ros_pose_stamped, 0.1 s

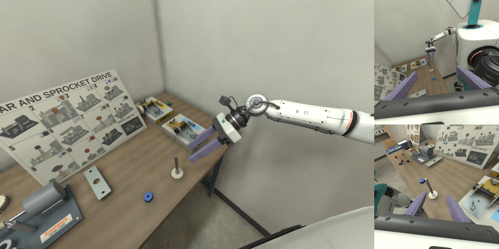R 423 -130 950, 1 78 -62, 92 -25 -30, 67. L 223 280 1244, 22 -86 -45, -97 -24 -2, 128. Base. Head -17 43. Camera 149 -25 1361, 69 -22 -69, -30 -95 0
right_pose: {position: {x: 0.4226, y: -0.1299, z: 0.9503}, orientation: {x: -0.753, y: -0.495, z: -0.244, w: 0.358}}
right_gripper: {position: 0.0665}
left_pose: {position: {x: 0.2229, y: 0.2799, z: 1.2443}, orientation: {x: 0.668, y: -0.530, z: 0.415, w: 0.318}}
left_gripper: {position: 0.1280}
base: {forward: 0.0000, left: 0.0000, turn_left: 0.000}
head: {pan: -0.302, tilt: 0.757}

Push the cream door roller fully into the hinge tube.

right_pose: {position: {x: 0.4060, y: -0.1361, z: 0.9277}, orientation: {x: -0.655, y: -0.578, z: -0.324, w: 0.363}}
left_pose: {position: {x: 0.2232, y: 0.2801, z: 1.2441}, orientation: {x: 0.668, y: -0.530, z: 0.415, w: 0.317}}
